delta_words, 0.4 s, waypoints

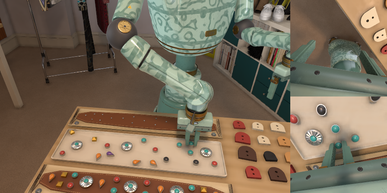R 160 605 591, 0 100 0, -99 0 13, 17. L 544 527 791, 0 100 0, -88 0 -48, 110. Base. Camera 628, 0 57 82, 100 1 0

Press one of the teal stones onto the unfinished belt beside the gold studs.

R right 3 up 33 away 29 tipaway 0 close 17 L right 0
